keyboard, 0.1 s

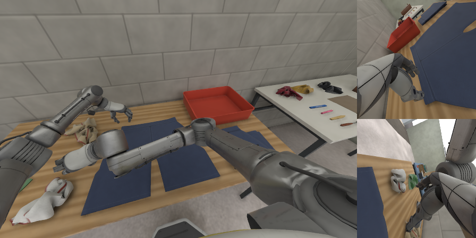R -387 466 231, -49 78 39, -79 -20 -58, 104, tips 9 -10 133, 25 112 135, 6 113 135, -11 113 131. L -353 536 551, -2 100 5, -94 0 -33, 51, tips 13 -17 134, 25 -84 135, 6 -84 135, -11 -85 131. Base. Head -14 43. Camera 630, 0 69 73, 100 0 0

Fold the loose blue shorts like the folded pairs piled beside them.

R> d5 f10 s18 k6 e3 l5 L> x1
